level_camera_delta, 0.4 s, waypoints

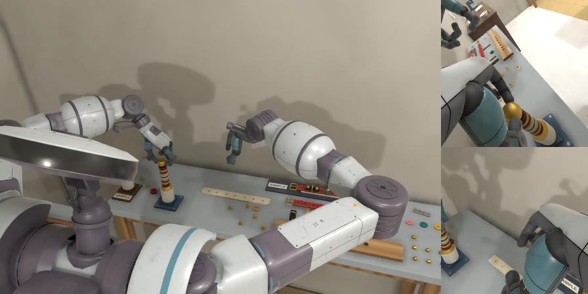R -29 839 1163, -43 90 -1, -4 -1 100, 29, tips 24 24 133, 25 93 135, 9 54 93. L -292 909 1232, 0 100 0, -91 0 42, 15, tips 25 -33 133, 26 -82 135, 9 -55 79. Camera 1934, -4 57 82, 100 7 0

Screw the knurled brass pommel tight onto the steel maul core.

R501500500500500500499t500500500m500500500 L503500498498595501485t499493497i501509496m500500500
